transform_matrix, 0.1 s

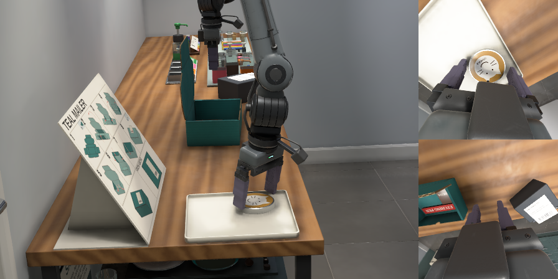R 134 -213 163, 0 0 -100, 12 -99 0, 40. L -92 538 32, 17 -12 -98, -56 -83 1, 94. Base. Camera -267 1850 607, 19 -93 -32, -98 -19 -5
right matrix: 0.993 0.122 0.004 0.134 0.122 -0.993 0.003 -0.213 0.004 -0.002 -1.000 0.163; gripper: 0.040
left matrix: 0.808 -0.564 0.172 -0.092 -0.550 -0.826 -0.125 0.538 0.212 0.006 -0.977 0.032; gripper: 0.094
base: 0.000 0.000 0.000

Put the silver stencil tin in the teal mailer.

right matrix: 0.993 0.122 0.004 0.134 0.122 -0.993 0.003 -0.213 0.004 -0.003 -1.000 0.163
left matrix: 0.808 -0.564 0.172 -0.092 -0.550 -0.826 -0.125 0.538 0.212 0.006 -0.977 0.022; gripper: 0.091
